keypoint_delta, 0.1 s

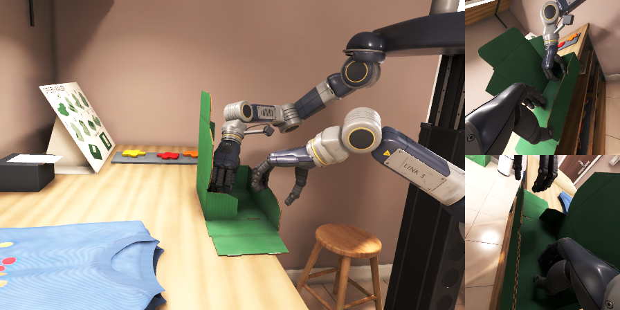R 9 314 881, 1 100 3, -28 3 -96, 27, tips 15 26 124, 21 67 125, 4 68 125, -12 68 121, -27 70 109. L 117 245 700, -21 96 17, 79 27 -55, 52, tips 15 -13 124, 21 -80 125, 4 -80 125, -13 -81 122, -28 -83 110. Base. Camera 331, 2 23 97, 100 -7 0

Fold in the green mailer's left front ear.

R500512499504499514500502499t500500500i500514503m500500502r500500500l500500500 L507530503495501498494495510t500500500i500500500m500500500r500500500 B500500500
